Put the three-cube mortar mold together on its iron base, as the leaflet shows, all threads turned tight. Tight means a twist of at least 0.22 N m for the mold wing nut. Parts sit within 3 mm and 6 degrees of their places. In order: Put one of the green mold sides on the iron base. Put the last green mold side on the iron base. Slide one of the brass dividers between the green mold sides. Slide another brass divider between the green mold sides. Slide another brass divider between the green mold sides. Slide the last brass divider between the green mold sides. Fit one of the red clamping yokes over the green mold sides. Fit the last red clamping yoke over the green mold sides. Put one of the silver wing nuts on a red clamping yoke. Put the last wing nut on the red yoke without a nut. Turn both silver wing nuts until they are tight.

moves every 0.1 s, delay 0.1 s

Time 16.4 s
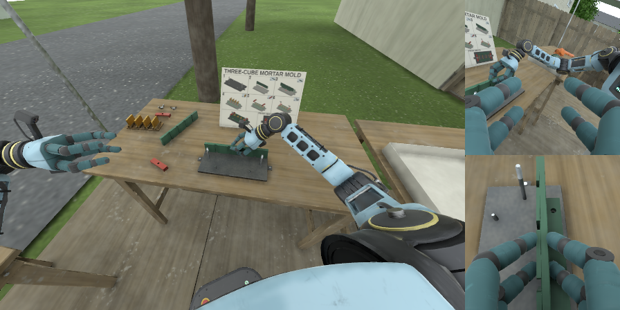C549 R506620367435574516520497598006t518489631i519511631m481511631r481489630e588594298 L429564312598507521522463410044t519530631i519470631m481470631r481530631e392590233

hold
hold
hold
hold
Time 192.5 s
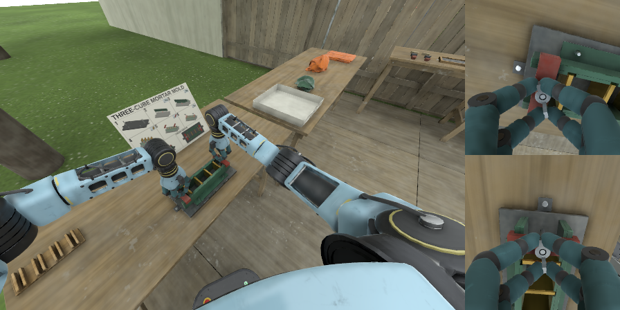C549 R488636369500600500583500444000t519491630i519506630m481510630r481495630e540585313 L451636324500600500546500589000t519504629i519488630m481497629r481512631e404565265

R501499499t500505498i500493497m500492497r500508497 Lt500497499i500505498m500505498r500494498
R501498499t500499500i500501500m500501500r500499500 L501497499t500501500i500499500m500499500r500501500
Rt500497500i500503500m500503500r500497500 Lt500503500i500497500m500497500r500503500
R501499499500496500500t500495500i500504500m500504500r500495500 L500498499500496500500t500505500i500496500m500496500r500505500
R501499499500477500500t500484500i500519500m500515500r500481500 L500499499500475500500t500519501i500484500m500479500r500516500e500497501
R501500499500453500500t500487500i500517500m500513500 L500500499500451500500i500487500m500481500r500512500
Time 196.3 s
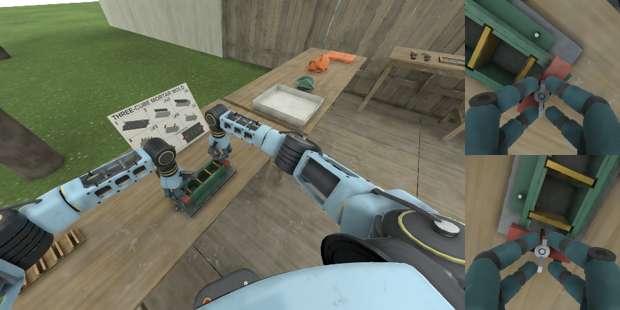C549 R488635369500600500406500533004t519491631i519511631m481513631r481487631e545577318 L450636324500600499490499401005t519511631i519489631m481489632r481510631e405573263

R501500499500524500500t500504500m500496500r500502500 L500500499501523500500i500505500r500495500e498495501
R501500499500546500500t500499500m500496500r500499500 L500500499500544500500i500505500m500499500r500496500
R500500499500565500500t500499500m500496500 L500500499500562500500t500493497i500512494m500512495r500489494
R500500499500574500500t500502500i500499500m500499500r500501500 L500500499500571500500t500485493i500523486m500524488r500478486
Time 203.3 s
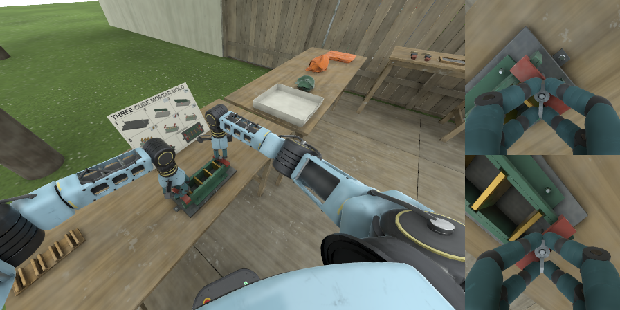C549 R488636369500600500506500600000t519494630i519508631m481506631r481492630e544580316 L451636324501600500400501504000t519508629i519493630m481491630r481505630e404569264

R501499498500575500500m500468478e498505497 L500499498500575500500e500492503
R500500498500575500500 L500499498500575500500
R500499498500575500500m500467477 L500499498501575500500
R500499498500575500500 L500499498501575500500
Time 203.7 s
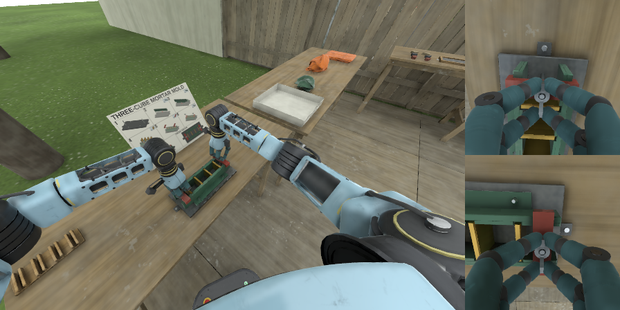C549 R488635369500600500575500566000t519494630i519508631m481506631r481492630e543581315 L450636324500600499433501574000t519508629i519493630m481491630r481505630e404566265

R500499498500575500500 L500499498501575500500
R500499498500576500500 L499499498500575501500e501494502
R500499498500576500500 L499499499500575501500
R500499498501572500500e495505496 L499499499500572501500
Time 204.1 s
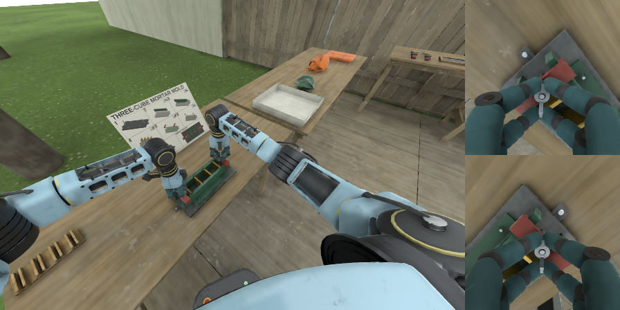C549 R488636369500600500600500492000t519493630i519508631m481506631r481492630e541584313 L451636324500600499506501600000t519508629i519494630m481491630r481505630e404565265

R500499498501553500500 L499499499500553500500
L499499499501532500500
R499499498500514500500
hold
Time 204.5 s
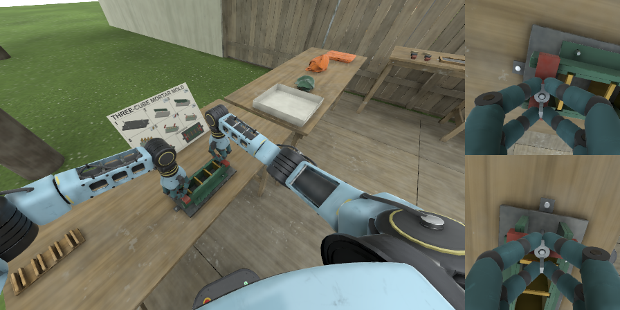C549 R488636369500600500586500449000t519493630i519507631m481506631r481492630e540585313 L451636324500600500550500587000t519508629i519493630m481491630r481505630e404565265

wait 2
Rt500515492i500477486m500474484r500523487 L498498499t500488494i500523486m500521488r500476485
R499499497t500505498i500492497m500491496r500508497 L497498499t500496498i500508496m500508497r500491496
Rt500499500i500501500m500501500r500499500 Lt500501500i500499500m500499500r500501500
R499500497500496500500t500497500i500503500m500503500r500497500 L497498499500496500500t500503500i500497500m500497500r500503500
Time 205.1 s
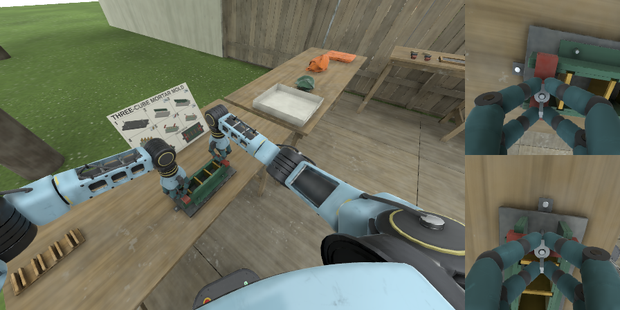C549 R488636369500600500585500447000t519492631i519508631m481507632r481491631e540585313 L450636324500600500551500586000t519509629i519493630m481490630r481506631e403565265

R499500498500476500500t500496500i500505500m500505500r500495500 L497498499500477500500t500504500i500495500m500495500r500504500e500497501
R499500498500454500500t500483500i500517500m500520499r500483500 L499499499500455500500t500516501i500482500m500484500r500519499
R500500499500436500500i500519499m500518499 L500500499500437500500t500518501i500484501m500487501r500519500
R500500499500427500500t500489500i500514499m500512499r500490500 L501500499500428500500t500513501r500513500
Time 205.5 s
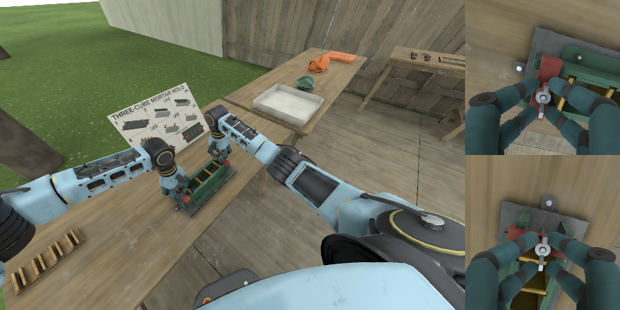C549 R488636369500600500596500471022t519481631i519519632m481518632r481481631e541584314 L450635324500600500527500596022t519520630i519482631m481481630r481517631e404564265

R501500499500424500500i500504500e506491506 L501500499500425500500t500503500
R501500499500423500500 L500500499500424500500t500498500
R501499499500423500500i500498500 L500500499500424500500m500499500
R501499499500422500500 L500500499500423500500e501504500
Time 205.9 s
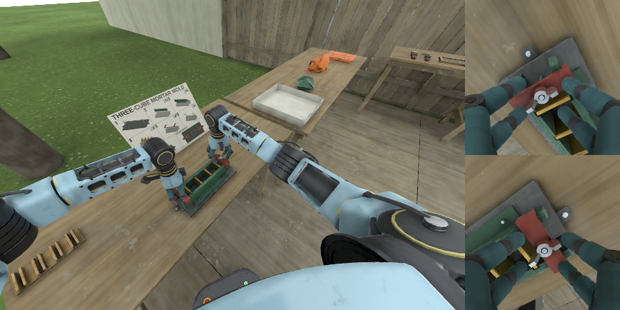C549 R488636369500600500587499549036t519474631i519527631m481526631r481474631e543582315 L450635324500600500451500587036t519527631i519475631m481475631r481526631e403567265

R500500499500422500500 L500500499500423500500
R500500500500422500500 L500500499500423500500
R500500500499423500500 L501500499500424500500
R501500499499423500500 L501500499500424500500e501505499
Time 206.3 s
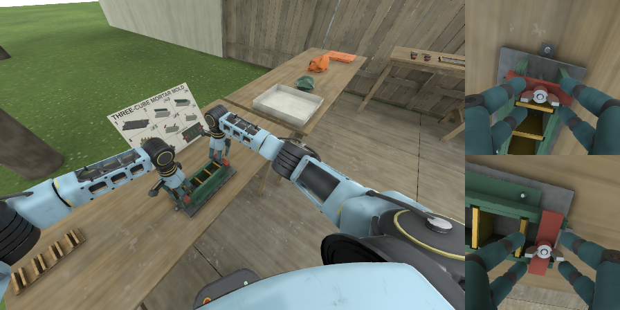C549 R488636369500600501524499597036t519474631i519526631m481526631r481474631e544580316 L450635324500600500403500524035t519526631i519475631m481475631r481526631e403568264

R501499499499423500500 L501500499500424500500
R501499499500422500500 L500500499500424500500
R500500499500422500500 L500500499500423500500
R500500499500426500500 L500500499500427500500e500505498
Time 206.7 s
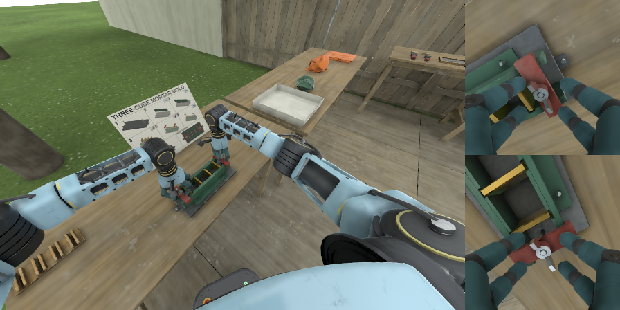C549 R488636369500600500445500584036t519474631i519526631m481526631r481474631e544578317 L450635324500600500415500447035t519526631i519475631m481475631r481526631e404570264

R500500499500445500500 L500500499500446500500
L500500499500468500500
hold
R501500499500495500500
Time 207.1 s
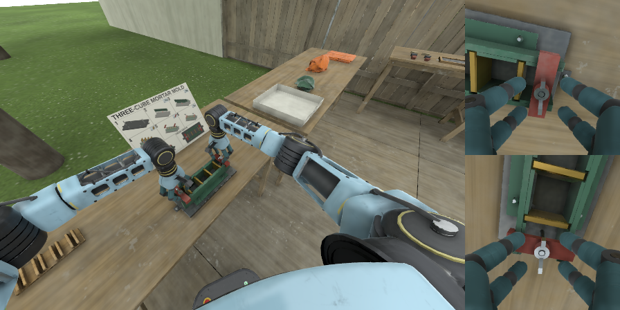C549 R488636369500600500409500541036t519474631i519526631m481526631r481474631e545577317 L450635324500600500456500410035t519526631i519475631m481475631r481526631e404571264

hold
hold
hold
R500499499500501500500t500505500i500495500m500495500r500505500 L501500500t500496500i500506500m500505500r500495500
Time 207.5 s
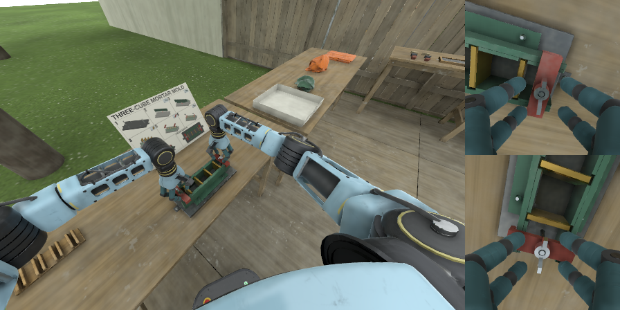C549 R488636369500600500408500539036t519474631i519526631m481526631r481474631e545577317 L450635324500600500458500409035t519526631i519475631m481475631r481526631e404571264

R500499499500502500500 L502501500501501500500
Rt500505500m500495500r500505500 Lt500496500i500506500m500505500r500495500
R501500499t500505500i500495500m500495500r500505500 L501501499500502500500t500496500i500506500m500505500r500495500
Rt500505500m500495500r500505500 Lt500496500i500506500m500505500r500495500
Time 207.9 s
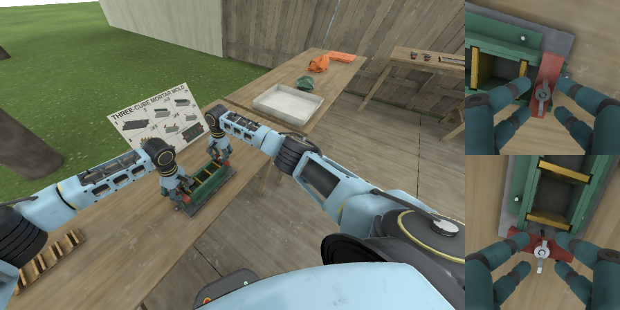C549 R488635369500600500408500540024t519480631i519521631m481520631r481480631e545577317 L450636324500600500457500409023t519521631i519481631m481480631r481520631e404571264

Rt500505500i500496500m500495500r500505500 Lt500496500i500506500m500505500r500495500
Rt500505500i500496500m500495500r500505500 Lt500496500i500506500m500505500r500495500
R500500499500501500500t500505500i500496500m500495500r500505500 Lt500496500i500506500m500505500r500495500
Rt500505500i500496500m500495500r500505500 Lt500496500i500506500m500505500r500495500
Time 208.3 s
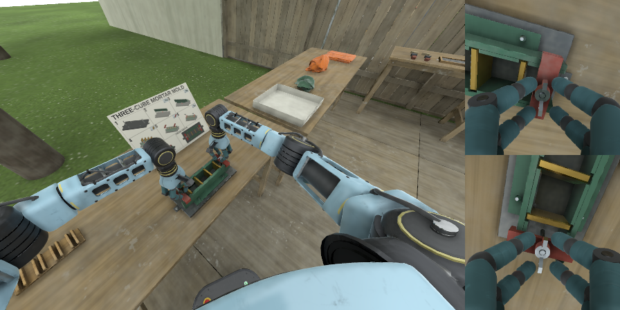C549 R488636369500600500408500540013t519487631i519516631m481514631r481486631e545577317 L450636324500600500457500410011t519516631i519488631m481486631r481514631e404571264

Rt500505500i500496500m500495500r500505500 Lt500496500i500506500m500505500r500495500
Rt500505500i500496500m500495500r500506500 Lt500496500i500506500m500502500r500495500
R500499499500503500500t500505500i500496500m500495500r500500499e501496501 L500500499500504500500t500496501m500499500r500495500
R500500499500519500500t500504500i500501500m500495500r500500499 L500500499500519500500t500501501i500501500r500495500
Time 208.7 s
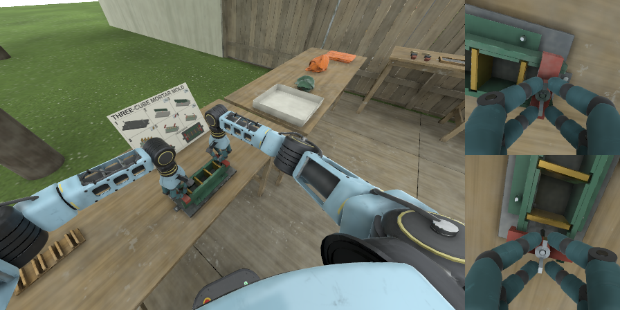C549 R488636369500600500409500541003t519493631i519512631m481509631r481488632e544577318 L450635324500600500456500410002t519512631i519494632m481488631r481509631e404571264

R500500499500536500500t500501500i500499500m500497500r500503499 L500500499500537500500t500497499i500507497m500507498r500495498
R500500499500551500500t500508496i500487495m500489495r500515494 L500501499500552500500t500489494i500520489m500519491r500484491
R500500499500558500500t500516491i500475487m500477486r500526487 L500501499500559500500t500481490i500531480m500529484r500473483
R500500499500560500500t500522486i500470481m500469478r500531480 L500500499500561500500t500481489i500534476m500529481r500470479
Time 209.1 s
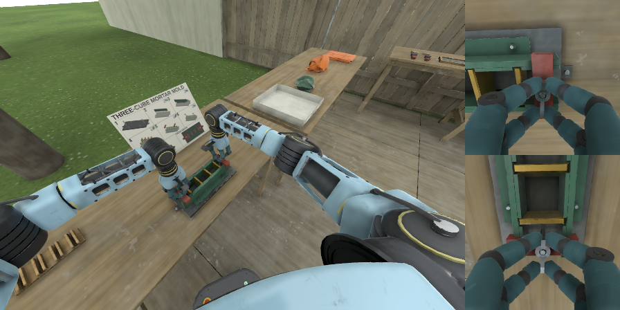C549 R488636369500600499435501576000t519493631i519508630m481508631r481492630e544578317 L450636324500600500422500438000t519508630i519494632m481492630r481507631e404570264

R500500499501560500500i500473482r500529481 L500500499501560500500t500483490m500528482r500470479e499492502
R500500499501556500500r500528482 L500500499500556500500
R500500499501551500500t500520488i500473483 L499500499500551500500t500484491r500470480
R501499499500543500500r500527483 L499500499500543500500
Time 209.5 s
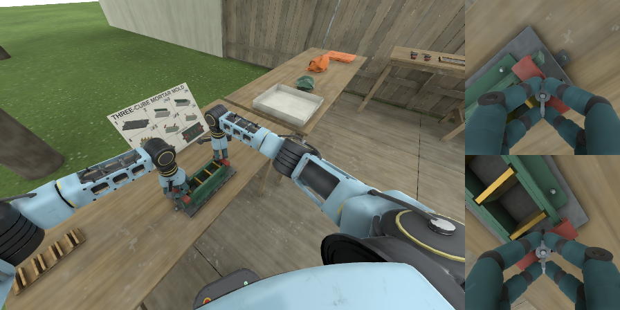C549 R488636369500600500489500599000t519493631i519508630m481508631r481494630e544579316 L451636324500600500400500493000t519508629i519493632m481493630r481508631e404568265

R501499499500535500500 L499500499500535500500
R501499499500524500500 L499500499500523500500
Ri500475484r500525484
hold
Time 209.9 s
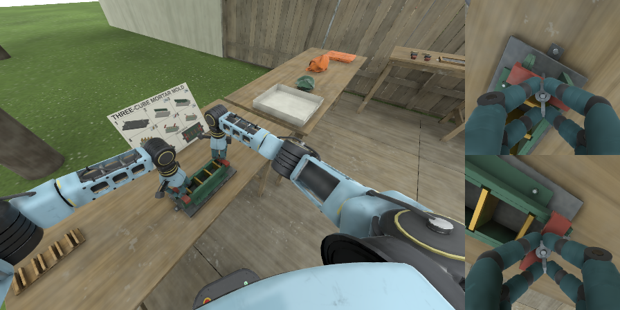C549 R488636369500600500519500598000t519493631i519507629m481509631r481495630e543580316 L451636324501600500403501522000t519507629i519493632m481494629r481508631e404568265

L499500499500503501500
hold
hold
R501499499500513500500 Lt499485493m500525484r500469479
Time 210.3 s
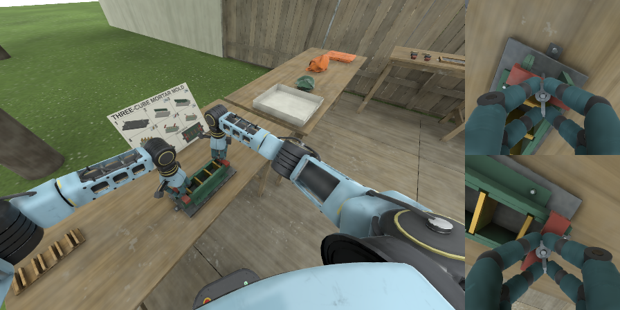C549 R488636369500600500520500598000t519493631i519507629m481509631r481495630e543580316 L451636324500600499403500524000t519507629i519493632m481494629r481508631e404568265

R501499499500523500500e501499500
R501500499500523500500t500522487i500476485m500467477r500524485
hold
hold
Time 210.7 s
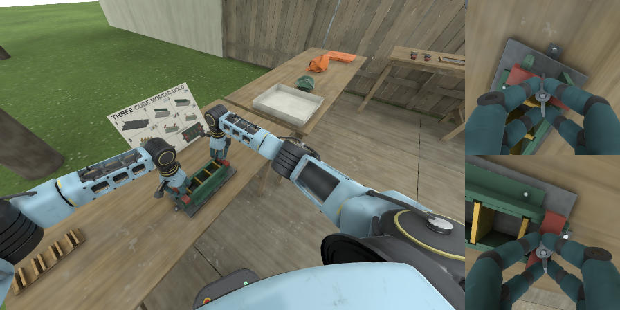C549 R488636369500600500538500592000t518492631i519506629m481510632r481496629e543580316 L451636324500600499403500524000t519507629i519493632m481494630r481508631e404568265

hold
Ri500477486r500522486
R501499498500502500500
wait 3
L500500499500500500500
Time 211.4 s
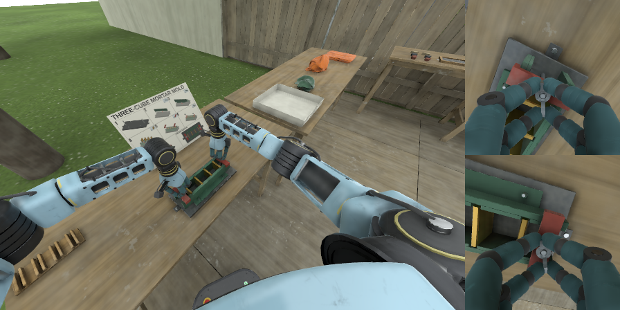C549 R488636369500600500540500591000t518492631i519506629m481510632r481496629e543580316 L451636324500600499403500524000t519507629i519493632m481494630r481508631e404568265

Rm500465476
Lt500486492i500535475r500468478
hold
L500500499500500500500
hold
Ri500478487r500521487
hold
Ri500479488m500466477r500520488 Lt500487493i500534476m500524485r500470479
R501500499t500511495i500489495m500482491r500510495 Lt500493497i500518491m500512494r500484492
Rt500499500i500501500m500501500r500499500 L499499498501502500500t500501500i500499500m500499500r500501500
R501494499t500498500i500502500m500502500r500498500 L499493498t500502500i500498500m500498500r500502500
R502484500t500496500i500504500m500504500r500496500 L499483497t500504500i500496500m500496500r500504500
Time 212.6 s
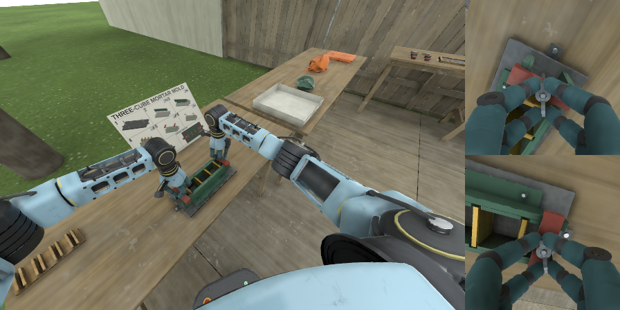C549 R488636369500600500541500591002t518490631i519508630m481512632r481495630e543580316 L451635324500600500403500524001t519509630i519491632m481492630r481510631e404568265

R510472504t500489499i500512500m500510499r500486500 L497472489t500512501i500486499m500488500r500512500
R521463510t500481499i500521501m500519499r500477501 L493463476t500520501i500475497m500478500r500520499
R535459516t500482500m500515500r500480501 L489460462i500481499m500482501r500517500
R545459521t500490500 L486460451i500490499
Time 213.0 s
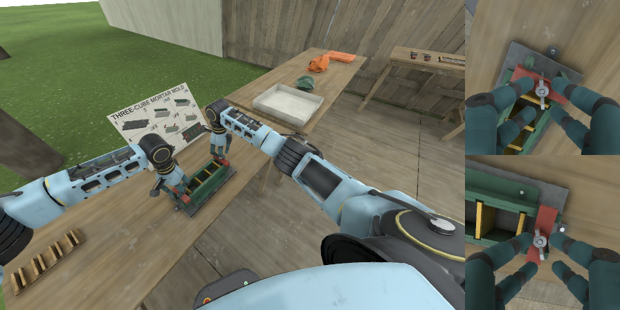C549 R492628371500600500542500591031t518475631i519522631m481525631r481479631e547577318 L449627320500600500403500525034t519524631i519474631m481477631r481524631e399564261

R550462524m500503500r500494500 L485462446t500504500i500498500
R549464524 L485465446m500498500
R544470520500500500500 L487470452i500501500
R535476516i500501500 L489476461m500499500e481488473
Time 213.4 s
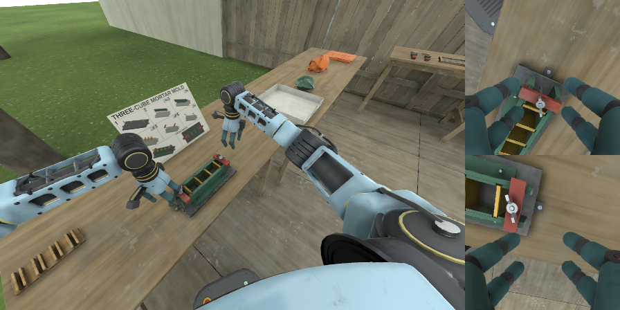C549 R506616378500600500542500591044t518469631i519530631m481530632r481470631e555572320 L445616305500600501403500525045t519530631i519469631m481470631r481530631e388559250

R523485510 L493484473499500500500e488490482
R513491506
hold
hold
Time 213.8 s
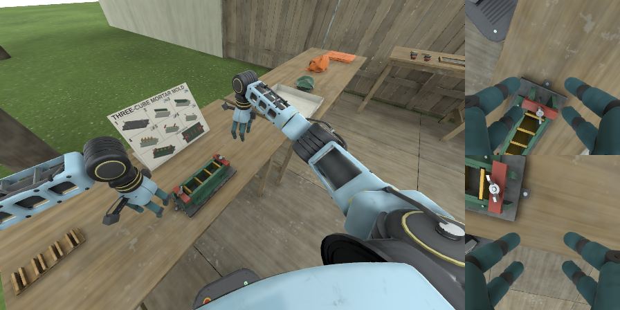C549 R513611382500600500541500591045t518469631i519530631m481531632r481470631e557570321 L442611297500600501403500525045t519530631i519469631m481470631r481530631e385557246

R501500499 L500500498
hold
hold
hold
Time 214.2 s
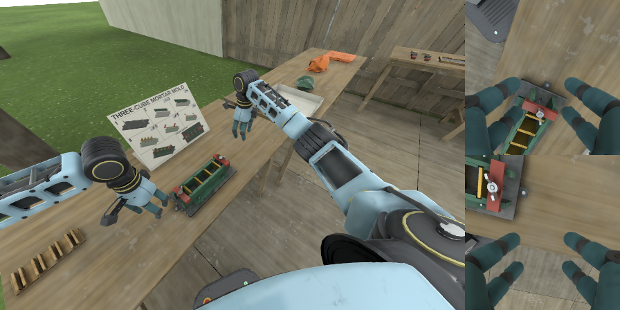C549 R514611382500600500542500591045t518469631i519530631m481531632r481470631e557570321 L442610297500600500403500525045t519530631i519469631m481470631r481530631e385557246

hold
hold
hold
hold
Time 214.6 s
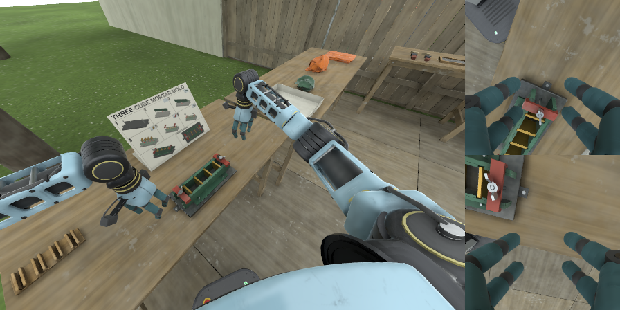C549 R514611382500600500542500591045t518469631i519530631m481531632r481470631e557570321 L442610297500600500403500525045t519530631i519469631m481470631r481530631e385557246

hold
hold
hold
hold
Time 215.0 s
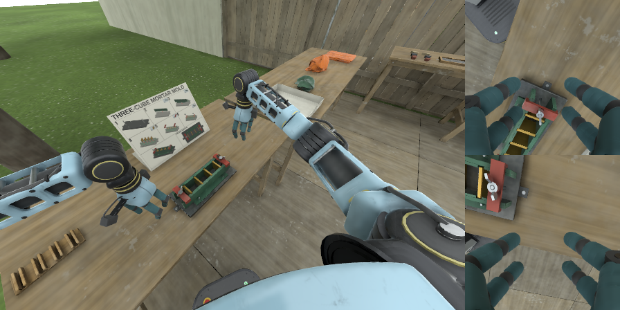C549 R514611382500600500542500591045t518469631i519530631m481531632r481470631e557570321 L442610297500600500403500525045t519530631i519469631m481470631r481530631e385557246

done
